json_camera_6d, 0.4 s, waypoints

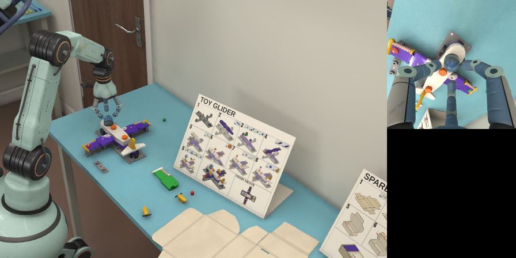R -348 -66 2158, 0 82 58, 72 -40 57, 44, tips 0 -30 146, 26 15 146, -26 15 146. Base. Camera 1300, 0 -82 -57
{"arm": {"position": [-0.348, -0.066, 2.158], "rotation": [-0.691, -0.417, 0.590, 0.722, -0.397, 0.566], "gripper": 0.044, "thumb": [0.000, -0.030, 0.146], "index": [0.026, 0.015, 0.146], "middle": [-0.026, 0.015, 0.146]}, "base": [0.000, 0.000, 0.000]}

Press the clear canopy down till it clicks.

{"arm": {"position": [-0.348, -0.069, 2.157], "rotation": [-0.691, -0.417, 0.590, 0.723, -0.396, 0.567], "gripper": 0.037, "thumb": [0.000, -0.026, 0.146], "index": [0.023, 0.013, 0.146], "middle": [-0.022, 0.013, 0.146]}, "base": [0.000, 0.000, 0.000]}
